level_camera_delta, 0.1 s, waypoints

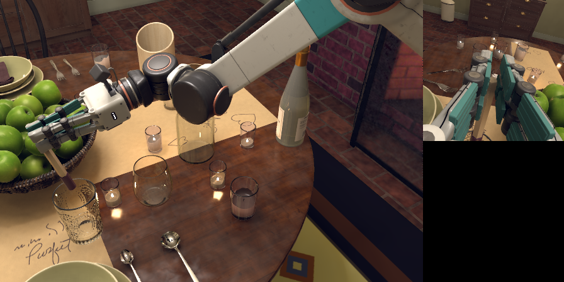R -314 477 589, -86 21 -47, -48 0 88, 12. Camera 778, 0 64 77, 100 1 0

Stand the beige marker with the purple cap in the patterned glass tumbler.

R500500500500500500488
